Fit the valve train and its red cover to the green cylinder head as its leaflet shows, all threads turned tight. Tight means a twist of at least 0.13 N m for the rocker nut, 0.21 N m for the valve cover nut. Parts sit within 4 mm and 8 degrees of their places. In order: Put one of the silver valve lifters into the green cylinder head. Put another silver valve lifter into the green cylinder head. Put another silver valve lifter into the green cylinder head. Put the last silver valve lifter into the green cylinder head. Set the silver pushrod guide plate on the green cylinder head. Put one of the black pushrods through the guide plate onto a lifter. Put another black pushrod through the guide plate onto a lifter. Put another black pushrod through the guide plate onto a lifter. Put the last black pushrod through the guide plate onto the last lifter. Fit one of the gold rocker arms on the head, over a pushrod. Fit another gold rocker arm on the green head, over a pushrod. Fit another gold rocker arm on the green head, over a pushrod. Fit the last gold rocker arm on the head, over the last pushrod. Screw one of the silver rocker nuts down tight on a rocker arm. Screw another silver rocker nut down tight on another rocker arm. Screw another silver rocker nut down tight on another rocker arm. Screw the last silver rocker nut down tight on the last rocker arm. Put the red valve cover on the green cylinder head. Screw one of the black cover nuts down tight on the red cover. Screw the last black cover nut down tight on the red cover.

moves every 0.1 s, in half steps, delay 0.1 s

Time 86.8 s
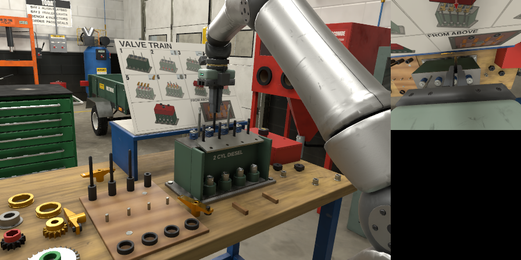C515 R517546475500600500583500556007e532477386

R478558499
R492540501
R498522499
hold
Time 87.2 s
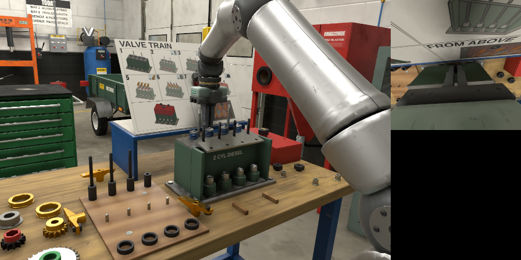C515 R513558475500600500583500556007e529481388

hold
hold
R500506500
R500514500
R500520500
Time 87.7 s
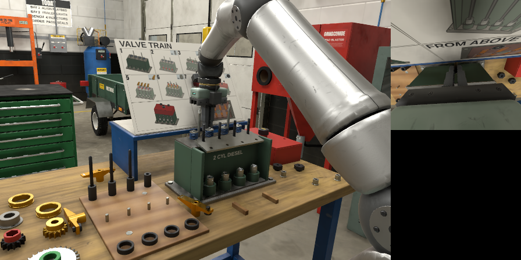C515 R513559475500600500583500556007e529481388

R500520500
R500522500
R502524501
R516516505
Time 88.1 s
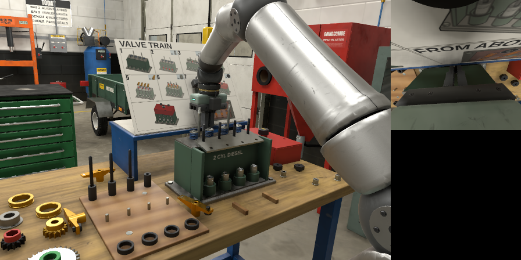C515 R513563475500600500583500556007e528482389

R533504510
R541500516
R540500520
R542500524
